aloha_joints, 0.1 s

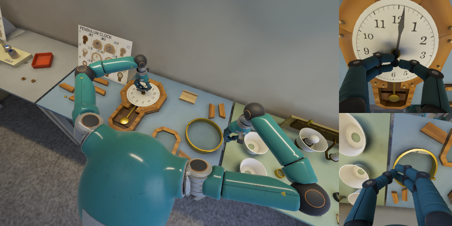R joints 85 112 -43 129 116 -91 -56, 348 -349 200, 0 1 -100, -18 98 1, 0, tips 0 -4 145, 12 6 146, -12 4 147. L joints 96 68 -64 95 -90 91 -45, 544 247 85, 1 1 -100, -6 -100 -1, 8, tips 0 14 129, 12 -10 131, -12 -12 131. Torso joints 407. Base. Camera -109 -154 907, 55 16 -82, 38 -92 7
[1.670, 1.190, -1.119, 1.658, -1.568, 1.595, -0.780, 0.06, 0.000, 0.014, 0.129, 0.012, -0.010, 0.131, -0.012, -0.012, 0.131, 1.475, 1.963, -0.759, 2.250, 2.017, -1.596, -0.980, 0.00, 0.000, -0.004, 0.145, 0.012, 0.006, 0.146, -0.012, 0.004, 0.147, 0.407, 0.000, 0.000, 0.000]

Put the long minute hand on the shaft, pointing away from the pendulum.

[1.666, 1.187, -1.119, 1.650, -1.563, 1.594, -0.760, 0.05, 0.000, 0.013, 0.129, 0.012, -0.010, 0.131, -0.012, -0.010, 0.129, 1.475, 1.963, -0.759, 2.249, 2.017, -1.597, -0.980, 0.00, 0.000, -0.002, 0.145, 0.012, 0.006, 0.145, -0.012, 0.002, 0.146, 0.407, 0.000, 0.000, 0.000]
